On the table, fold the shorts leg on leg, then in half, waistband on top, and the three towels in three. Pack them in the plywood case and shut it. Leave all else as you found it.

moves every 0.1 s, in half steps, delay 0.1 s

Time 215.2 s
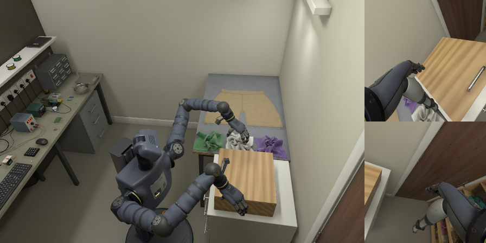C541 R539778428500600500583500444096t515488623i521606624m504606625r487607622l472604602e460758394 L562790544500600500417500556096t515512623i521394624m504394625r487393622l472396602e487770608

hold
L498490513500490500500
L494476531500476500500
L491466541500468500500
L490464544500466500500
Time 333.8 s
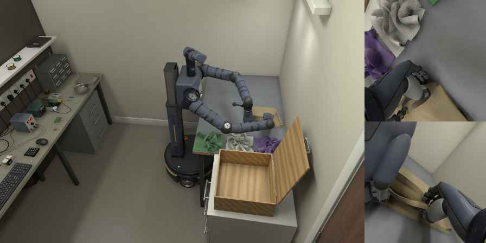C541 R640860657509590543521456588024t515527624i521566625m504566625r487566622l472569609e557826609 L606860662527578557516438577024t515472624i521434625m504434625r488434621l472432609e589801730

R496496475 L494498476
R493494470 L494496472
R493492470 L493492470t500497500i500501500m500501500r500505500l500505500
R494488472 L494488472t500492498i500504499m500502499
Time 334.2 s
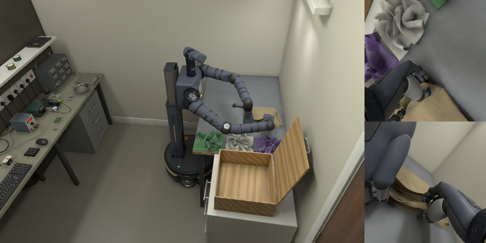C541 R639859651509590543521456587024t515527624i521566625m504566626r487566622l472569609e555826607 L605859656526578557516438577023t515472624i521434625m504434625r488435621l472433609e586801724

R495484473 L495486473t501487497i500507499m500504499
R496480475 L494484476t500503501i500499501m500500501r500496500l500496500
R496482480 L495484482m500498501
R497486486 L498488488
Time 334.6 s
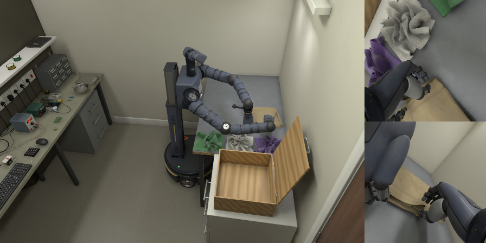C541 R638856646509590543521456587023t515527624i521566625m504566626r487566622l472569609e554824605 L604856651527578557516438577015t516467623i521437625m504436625r488436621l472434609e583800719

L499494494
R499498498 L499498498
hold
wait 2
R499490498497504504500t500498500i500502500m500502500r500503500l500502500 L499488507496494500500t500501500i500499500l500499500
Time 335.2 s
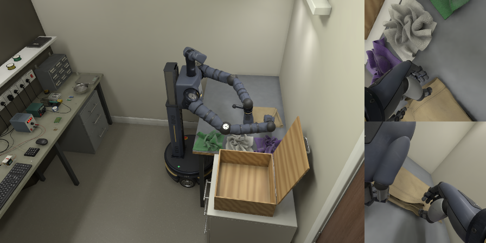C541 R638854644509590543521456588023t515527624i521566625m504566626r487566622l472569609e554823604 L604855650527578557516438577023t515472624i521434626m504434625r488433621l472432609e582799717

R496476497494510506500t500491500i500509500m500509500r500510500l500509500 L500476516491488500500t500510500i500491500m500491500r500491500l500491500
R491462496490516507500r500509500 L500462525486480499500
R486454492490520510500e471474459 L499452532483474498500t500507500e536474562
R483450489490522510500t500498500 L499448535481470499500e533472569
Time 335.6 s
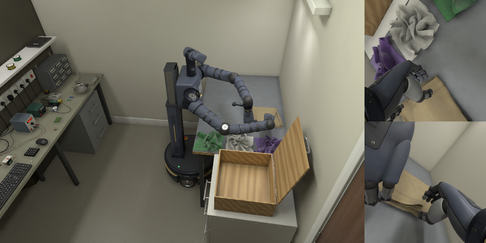C541 R637850644508592538528461588037t515520624i521573625m504573626r487574622l473576609e552822600 L603851653522581554509443582037t515479624i521427626m504427625r488426622l472424609e586797724

R481452490488522511500 L496450539480470502500e530478568
R481456490488522511500 L496454539480470502500e526484573
R480456488488524511500 L497456540482470501500e520482566
R476458486490526507500 L494458540483470498500
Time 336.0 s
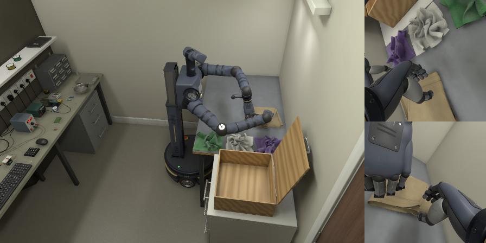C541 R633840641506596529545472584041t515518624i521575625m504575626r487576622l473577609e546815592 L602840660512589545490456589041t515481624i521425626m504425625r488424621l472423609e592792739

R472460486494530506500 L492458541485468497500
R467460486494532506500 L491460541486468496500
R466462487494532506500 L492460543488468495500
R464462488494532506500 L491462546489468497500
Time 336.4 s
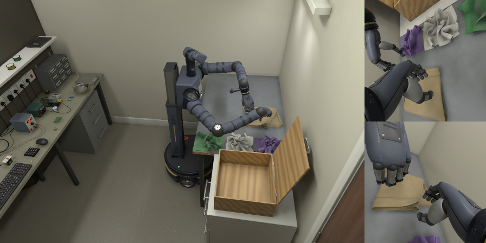C541 R626830637507598520567480572041t515518624i521575625m504575626r487576622l473577609e535808583 L600830670504594535465469588041t515481624i521425626m504425625r488424621l472423609e595787756

R459464488495532507500 L491462546487468498500
R455464488495534507500 L489464547486468496500
R452464487494534506500 L487466548486468496500
R449464489494532506500 L486466549486468496500
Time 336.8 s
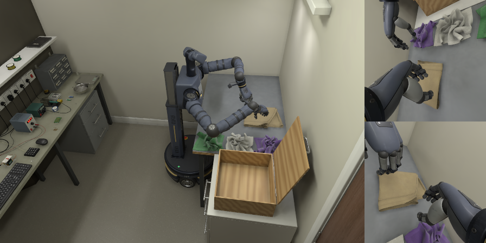C541 R619824634507599515581486557041t515518624i521575625m504575626r487576622l473577609e529803579 L598823678500596527446478581041t515481624i521425626m504425625r488424621l472423609e596784765

R446466488493532508500 L486466549488468495500
R443468488493532508500 L486466549489468497500
R440468487494532506500e461472487 L485468552487468498500e488478550
R437470489494532506500 L483470552486468496500
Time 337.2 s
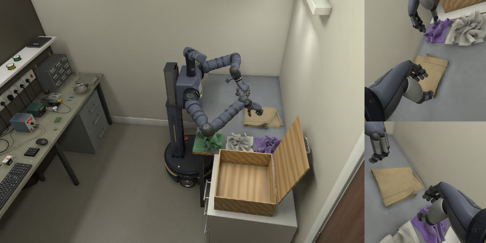C541 R605815631505600508594493533041t515518624i521575625m504575626r487576622l473577609e518797575 L595815690498599515425488566041t515481624i521425626m504425625r488424621l472423609e594780778

R432470489495532507500 L482472555488468495500
R430472488495532507500 L482474555488468495500
R432474487494532506500 L483476552487470498500
R442480490494526506500 L485480544490474499500
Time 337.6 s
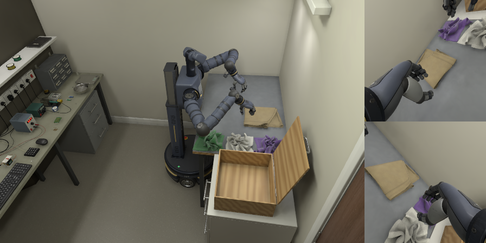C541 R590809628503600503600497509041t515518624i521575625m504575626r487576622l473577609e510793573 L591809701499600504412497547041t515481624i521425626m504425625r488424621l472423609e590777789

R458486493496518505500 L489486534495482498500
R479494495 L495494516497490499500
R495498498499502503500 L499498503
hold
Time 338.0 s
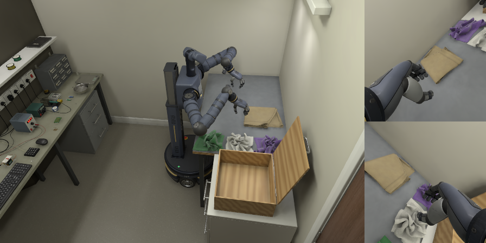C541 R583807626501600500600499498041t515518624i521575625m504575626r487576622l473577609e508792573 L589807707500600500407500536041t515481624i521425626m504425625r488424621l472423609e589776792

hold
hold
B494500502
B483500505
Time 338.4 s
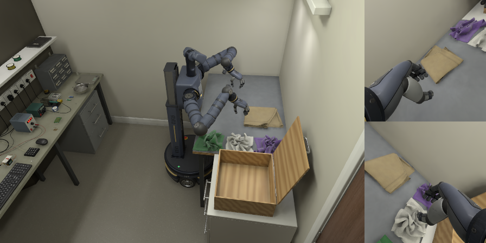C541 R583807626500600500600500498041t515518624i521575625m504575626r487576622l473577609e508792573 L589807707500600500407500536041t515481624i521425626m504425625r488424621l472423609e589776792

B470500509
R490496503 L490496503 B459500513
B449499516
B442499518
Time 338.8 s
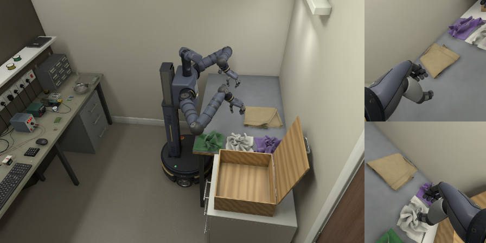C541 R574807630500600500600500500041t515518624i521575625m504575626r487576622l473577609e500792575 L578807711500600500406499534041t515481624i521425626m504425625r488424621l472423609e576776796

B438499518
B436499518
B436499519
B439499518
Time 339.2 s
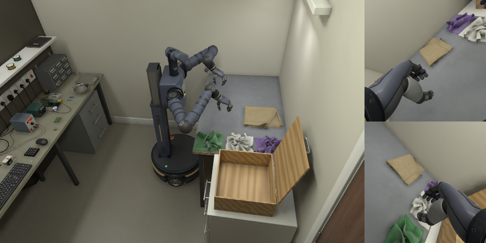C541 R549807641500600500600500506041t515518624i521575625m504575626r487576622l473577609e477792581 L548807721500600500404500528041t515481624i521425626m504425625r488424621l472423609e537776807

B444499517
B451499515
B461499511
B473500507
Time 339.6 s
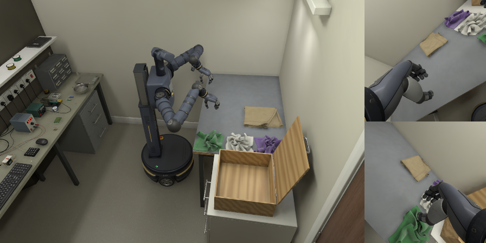C541 R529806648500600500599500511041t515518624i521575625m504575626r487576622l473577609e462792585 L524806728500600500403500523041t515481624i521425626m504425625r488424621l472423609e511776813

B485500503
B495500499
B500500488
B501500472
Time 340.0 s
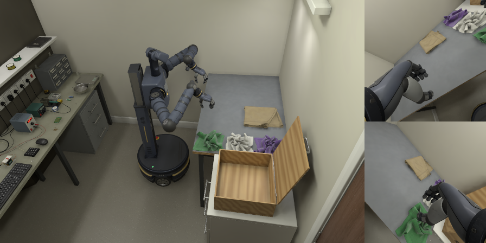C541 R524806649501600500599500512041t515518624i521575625m504575626r487576622l473577609e458792585 L518807729500600500402500522041t515481624i521425626m504425625r488424621l472423609e507776813

R498500496 B500500456
L495498496 B500500444
B500500435
R499500498 L501500497500502500500 B500500430
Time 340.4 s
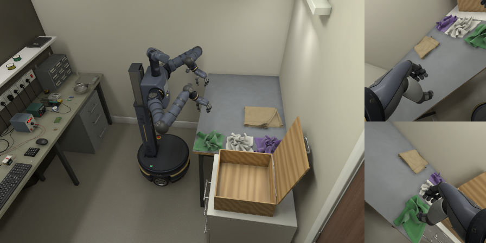C541 R513807634500600500600500498041t515518624i521575625m504575626r487576622l473577609e435792580 L519807714500600500407500536041t515481624i521425626m504425625r488424621l472423609e521776797

B500500428
B500500430
B500500435
B500500443
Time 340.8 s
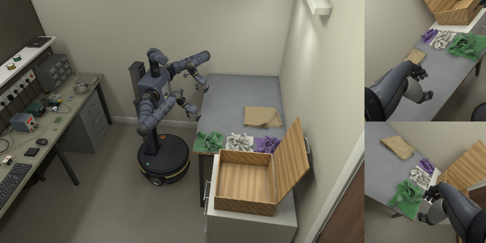C541 R493807615500600500597500477041t515518624i521575625m504575626r487576622l473577609e405792579 L516807693500600500417500556041t515481624i521425626m504425625r488424621l472423609e535776773

B500500455
B500500469
R502500504 L502500504 B500500484
R505500504
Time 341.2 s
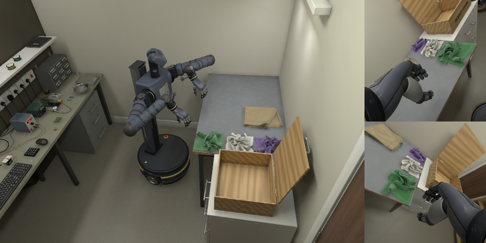C541 R480807607500600500594500466041t515518624i521575625m504575626r487576622l473577609e392792581 L512807681500600500424500565041t515481624i521425626m504425625r488424621l472423609e540776762

L502500504
L501500502500498500500
hold
hold
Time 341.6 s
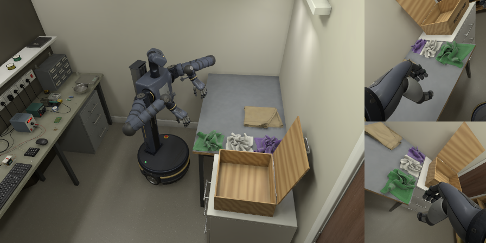C541 R480807607500600500594500465041t515518624i521575625m504575626r487576622l473577609e391792581 L512807681500600500424500565041t515481624i521425626m504425625r488424621l472423609e540776761

hold
hold
R505504497500494500500t500501500m500499500r500497500l500498500 L500504488500498500500t500498500i500502500m500501500r500503500l500502500
R510510493500486500500t500507499i500497500m500498499 L502510474500496500500t500494499i500504499m500502499
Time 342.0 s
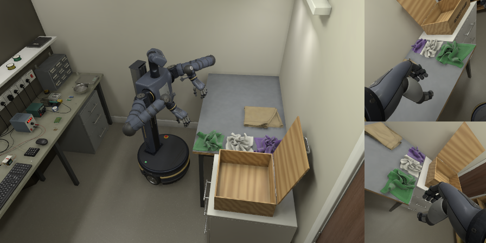C541 R480807607500600500594500467041t515519624i521575625m504575626r487575622l473577609e391792581 L512807680500600500423500564041t515481624i521426626m504425625r488425621l472423609e540776760

R517518489500480500500t500503500i500498500m500498500l500498500 L501518461500494500500t500498500i500502500m500502500r500502500
R520522487500474500500t501507500i500497500m500498500 L503522451500492500500
R523526488500470500500t500498500i500501500m500501500 L502526449500490500500
R521530489500470500500t500498500i501500500m500499500 L503530451500490500500
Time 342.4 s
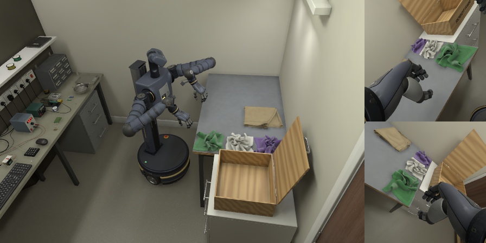C541 R484812604500600500599500485033t515524624i521572625m504573625r487573622l473575609e391794581 L512811670500600500420500560037t515479624i521428626m504427625r488427621l472425609e539777750

R520532491500470500500 L502532453500490500500
R520534491502470499500m500499500 L501534456499490498500
R521536493501470497500 L499536457497490499500
R519538494499472498500i499500500 L500540459498490501500
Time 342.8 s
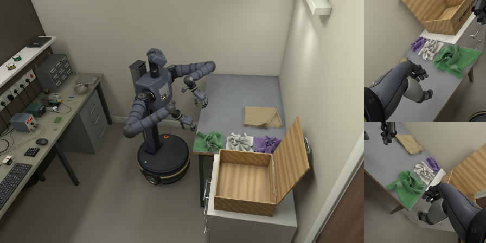C541 R488818603500600500600500504036t515522624i522573625m504572625r487573622l473575609e391796581 L513818662500600501416500554037t515479624i521428626m504427625r488427621l472425609e539779742

R520540496500472500500 L501540461500490500500
R519542497500470500500 L501542463500490500500
R519544497500470500500 L500544466500492500500e490516465
R517546498500470500500 L500546466499492498500e488514466
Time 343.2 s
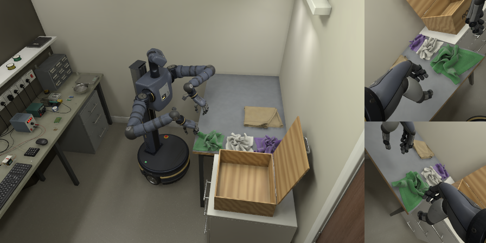C541 R492827602500600500596500526036t515522624i521573625m504572625r487573622l473575609e394800580 L513827653500600500412499548037t515479624i521428626m504427625r488427621l472425609e537783733

R516546500500470500500e520510498 L499546469499490498500
R516548500500470500500 L498548471500490500500
R516548500500470500500 L498548471498490501500
R514552501500472500500 L497550474498490501500
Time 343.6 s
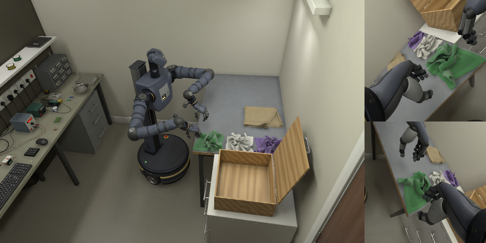C541 R496837601500600500588500547036t515522624i521573625m504572625r487573622l473575609e398803580 L512837646500600501409500542037t515479624i521428626m504427625r488427621l472425609e534787726

R514550501499474498500 L497552474500492500500
R514552501500478500500 L497554477500494500500
R515558506500488500500 L496558480
R515564508 L496562480499498498500
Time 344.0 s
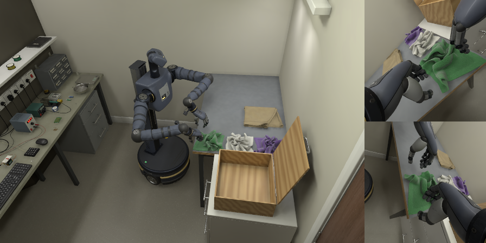C541 R500851602500600500578500563036t515522624i521573625m504572625r487573622l473575609e404809581 L512851640500600500407499537037t515479624i521428626m504427625r488427621l472425609e531796718

R511564508e505512502 L497566486e489530483
R506564503e506518503 L498564492
R504552503 L499552498
R501538502 L500538500
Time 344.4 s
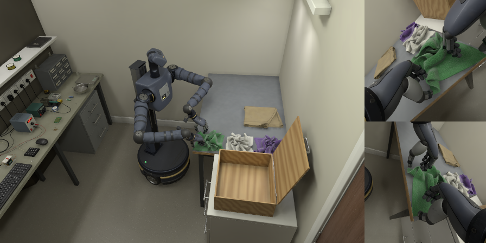C541 R501863603500600500578500563036t515522624i521573625m504572625r487573622l473575609e406812581 L511863638500600500407500536037t515479624i521428626m504427625r488427621l472425609e530801716

R500518500 L500520500
R498506501
hold
R500506500m500501500 Li501498500
Rt500499501
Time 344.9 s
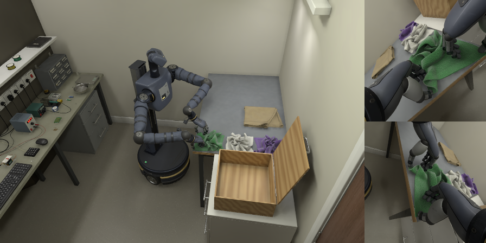C541 R501866603501600500578500562036t515521624i521573625m504572625r487573622l473575609e406814581 L512865638501600499407501536036t515479624i520429625m504427625r488427621l472425609e529804715

Ri501500501 L499508507
Rm500501501 L501508511
L503508519
Rt500499500 L505506527m500501500
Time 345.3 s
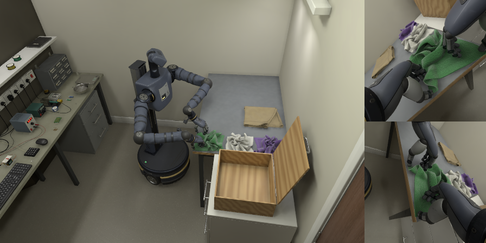C541 R502866603501600500578500562035t515522625i521572626m504572625r487573622l473575609e406814581 L511866639501600499407501536037t516479624i522427625m504427625r488427621l472425609e530804716

L507504530
Ri501500500 L509504529i499500500
L509504529t497501500
Rm499502501 L506504528i499501500
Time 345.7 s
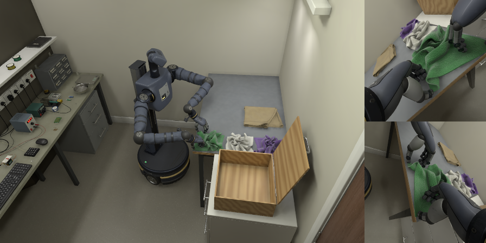C541 R502866603501600500578500562035t515521625i521572626m504572625r487573622l473575609e406814581 L512866644501600499407501536036t517478624i522426625m504428625r488427621l472425609e532804720

L506504528t497502500i499501500
Rt500498500i500501500 L506504528t497502500
Ri500501499 L507502526i499502500e511490519
Rm500502500 L506502519
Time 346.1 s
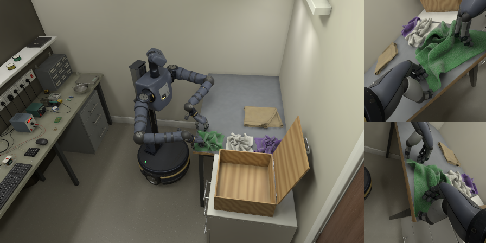C541 R502866603501600500578500562036t515521624i521572625m504572625r487573622l473575609e406814581 L514866650500600499407501536037t515479624i521427625m504428625r488427621l472425609e535803726

Lm500499500
Lt498501500i499501500
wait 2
L503496501
Ri500500501 L504490498t499500500
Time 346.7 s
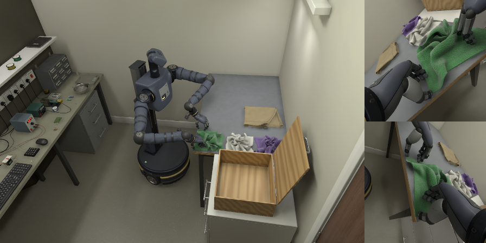C541 R502866603501600500578500562036t515521624i521573625m504572625r487573622l473575609e406814581 L514866651500600500407501536037t514479624i521428625m504427625r488427621l472425609e535802726

L502490492t500500501
L501496486t502499500i501500500
Rt500498500 L500506488
Ri500501500m500503501 L502514495i501499500
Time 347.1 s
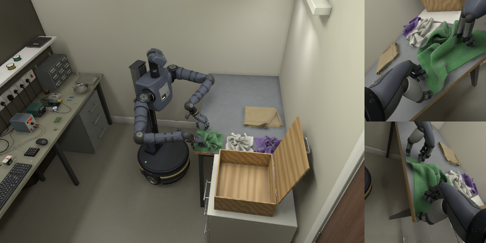C541 R502866603501600500578500562036t515521624i521572625m504572625r487573622l473575609e406814581 L514864650500600500407500536037t514480625i520428625m504427625r488427621l472425609e535802725

L502512499
Li500499500
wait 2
Rt500504500i500496500m500496500r500494500l500496500 Lt500495500i500504500m500505500r500505500l500505500
R498504501
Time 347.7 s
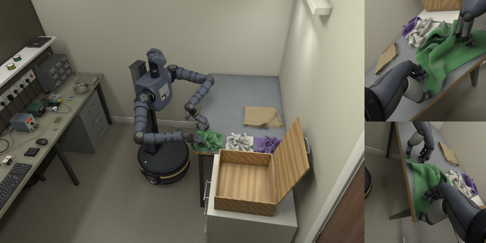C541 R502866603501600500578500562036t515521624i521572625m504573625r487573622l473575609e406814581 L514866649501600500407501536036t515479624i521429625m504427625r488427621l472425609e535803725

Ri500495500m500495500r500494500l500495500 Li500504500m500505500r500505500l500505500
R499504498t500505500i500495500m500495500r500494500l500495500 Lt500495500i500505500m500505500r500505500l500505500
Ri500494500m500495500r500494500l500495500 Lt500494500i500506500m500505500r500505500l500505500
Rt500505500i500494500m500494500r500494500l500495500 Li500506500m500505500r500505500l500505500
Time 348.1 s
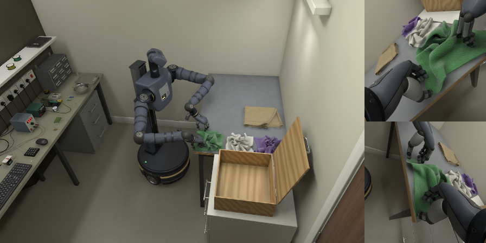C541 R502866603501600500578500562031t515523624i521569626m504569626r487565622l473569609e406814581 L515866649501600500407501536030t515476625i521430626m504432625r488433621l472431609e535803725

Rt500505500i500493500m500494500r500494500l500495500 Lt500493500i500507500m500506500r500505500l500505500
Rt500506500i500492499m500494499r500494500l500495500 Lt500493499i500508499m500506499r500505500l500505500
Rt500506500i500491499m500493499r500494500l500494500 Lt501493499i500509499m500506499r500505500l500505500
Rt500506499i500492499m500493499r500494500l500494500 Lt501493499i500508499m500506499r500505500l500505500
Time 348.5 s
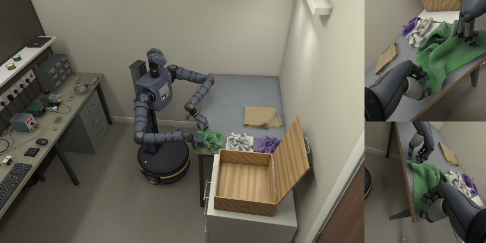C541 R502865603501600500578499563021t515528625i521564626m504565626r487557622l473563609e406814581 L515866649501600500407501536019t514472625i521436626m504438626r488440622l472438609e535803725

Rt500507499i500493499r500494500l500494500 Li500507499m500505500r500505500l500505500
Rt500507499i500493499m500494499r500494499l500494500 Lt500495500i500503499m500505500r500505500l500505500
Ri500493500m500495500r500495499l500494500 Lt500495500m500505500r500505500l500505500
Rt500505500m500495500l500494500 Lt500494500m500505500r500505500l500506500
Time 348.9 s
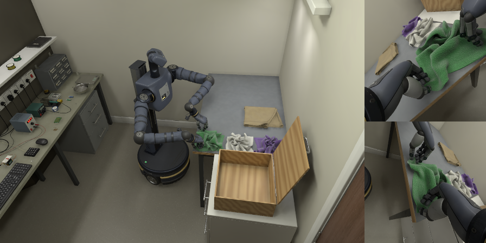C541 R502866603501600500578500562008t515534624i521557626m504557625r487549622l472554610e406814581 L515866649501600500407501536008t515466625i522441626m504445625r487447622l472445609e535803725

Rt500505500i500498499m500495500 Lt500493500m500505500r500505500l500506500
Rt500506500i500499499m501494500 Lt500492499m500506499
Rt500507499i500500498m501493499 Lt500494499i499502500m500502499r500500499l500500499
Rt501510497i499491497m501496498 Lt502480493i499510497m501507497r500500499l500499500
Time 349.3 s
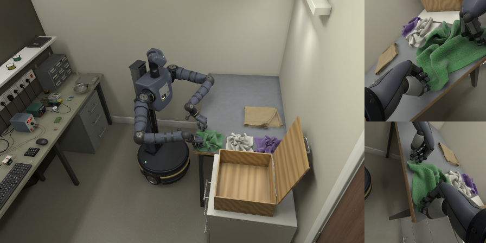C541 R502865603501600500578499562004t515535625i521554627m504554627r487547621l473549610e406814581 L515865649501600500407501536004t515463626i521441626m504448627r487452622l472451609e535803725

Rt503525490i498481493m501491495 Lt504467484i499517493m501511494
Rt505537481i497474489m501487493 Lt506459477i499521491m501514493r500500501
Rt506541478i497473487m501486493
Ll500501500
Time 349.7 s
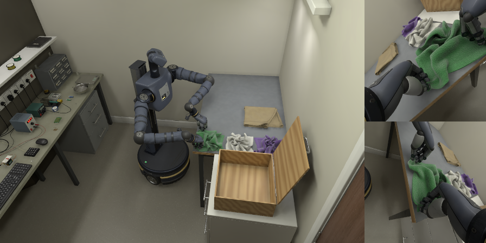C541 R502865603501600500578499563001t515537625i521552626m504554626r487547621l473549610e406814581 L515866649501600500407501536000t514460625i520444625m503448626r487452621l472450610e535803725

R496504500 L499504503t508460478i502521491r500501500
R496500500 L499498503
R496494502 L499492503
R496484502 L500482500
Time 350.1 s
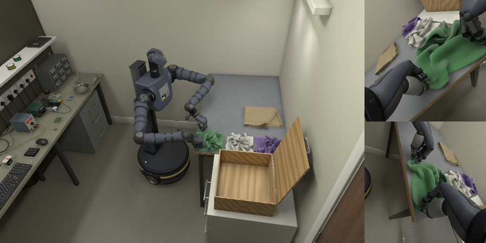C541 R502865603501600500578500562001t516537625i522552626m507554627r487547621l473549610e406814581 L514865649500600500407500536000t514459625i521444625m501448626r487453622l472451610e535803725

R498474501 L500474500i497522490m504514493
R500468500 L500470500t506461478
R500468500 L500470500
R500470500 L500472500
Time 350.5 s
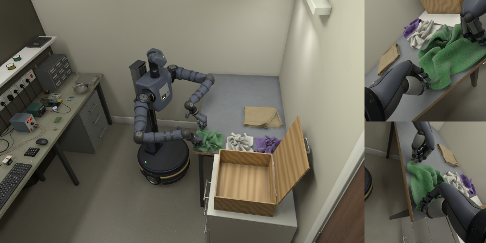C541 R501861603500600500578500562001t516537625i522552626m507554627r487547621l473549610e406812581 L514861649500600500407500536000t515459625i523444626m503448626r487453622l472451610e535801725

R500472500 L498472501
R500476500e502494499 L500476500e501482502
R500484500e502490499 L500484500e499484503
R500492500 L500492500
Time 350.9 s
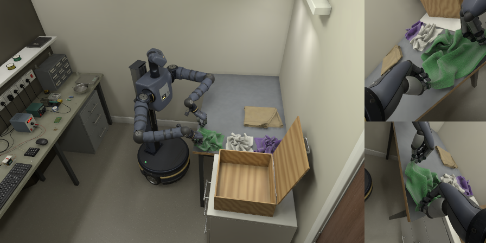C541 R501855603500600500578500562001t516537625i522552626m507554627r487547621l473549610e406811581 L514855649500600500407500536000t515459625i523444626m503448626r487453622l472451610e535797725

hold
hold
hold
R501486502500506500500 L504486500500508500500
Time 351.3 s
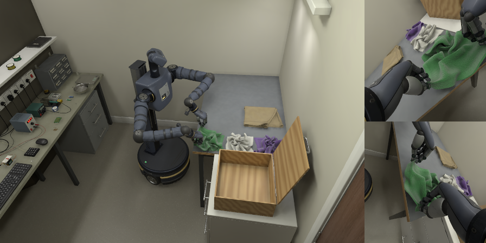C541 R501854603500600500578500562001t516537625i522552626m507554627r487547621l473549610e406810581 L514854649500600500407500536000t515459625i523444626m503448626r487453622l472451610e535796725

R503472501500514500500 L510472501500514500500
R505454502500522500500 L515454503500522500500
R508444502500528500500 L519444506500528500500
R509438504500530500500 L522438506500532500500
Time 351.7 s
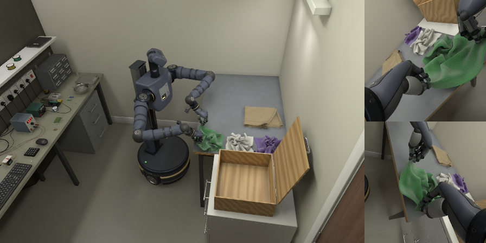C541 R502847603500600500585500552001t516537625i522552626m507554627r487547621l473549610e405806580 L517847649500600500412500548000t515459625i523444626m503448626r487453622l472451610e537791731

R510438506500532500500 L521438509500532500500
R509438509500532500500 L522438511498532501500e511470549
R508438511500532500500 L521438514498532501500e509472550
R509438513500530500500 L520438516500530500500e507472551
